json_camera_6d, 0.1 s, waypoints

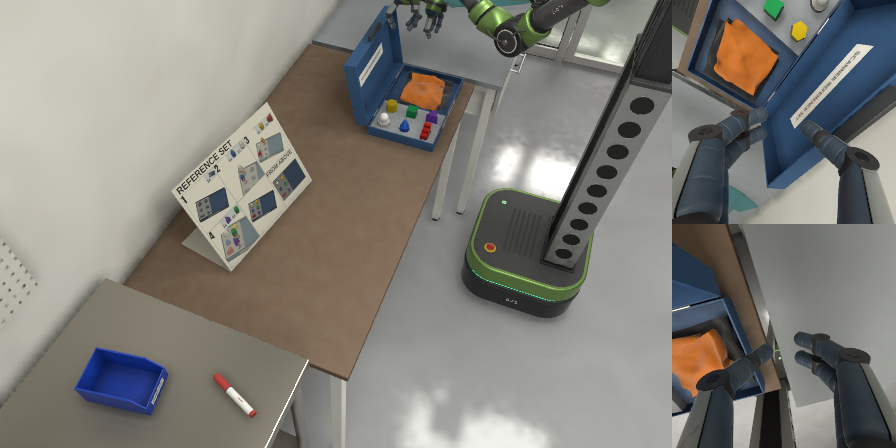R 359 -722 2112, 4 55 83, 52 -72 45, 23, tips 0 -21 146, 12 19 147, -12 19 146. L 220 -668 1889, -8 55 83, -99 8 -14, 36, tips 0 27 146, 12 -26 146, -12 -26 146. Base. Camera 1363, -1 -62 -78
{"right": {"position": [0.359, -0.722, 2.112], "rotation": [-0.853, -0.416, 0.315, 0.521, -0.724, 0.453], "gripper": 0.023, "thumb": [0.000, -0.021, 0.146], "index": [0.012, 0.019, 0.147], "middle": [-0.012, 0.019, 0.146]}, "left": {"position": [0.220, -0.668, 1.889], "rotation": [0.145, 0.830, -0.538, -0.987, 0.080, -0.143], "gripper": 0.036, "thumb": [0.000, 0.027, 0.146], "index": [0.012, -0.026, 0.146], "middle": [-0.012, -0.026, 0.146]}, "base": [0.000, 0.000, 0.000]}

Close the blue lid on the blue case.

{"right": {"position": [0.359, -0.722, 2.112], "rotation": [-0.857, -0.409, 0.313, 0.513, -0.731, 0.449], "gripper": 0.023, "thumb": [0.000, -0.021, 0.146], "index": [0.012, 0.019, 0.147], "middle": [-0.012, 0.019, 0.147]}, "left": {"position": [0.175, -0.690, 1.858], "rotation": [-0.094, 0.772, -0.629, -0.993, -0.027, 0.116], "gripper": 0.036, "thumb": [0.000, 0.027, 0.145], "index": [0.012, -0.026, 0.146], "middle": [-0.012, -0.026, 0.146]}, "base": [0.000, -0.001, 0.000]}
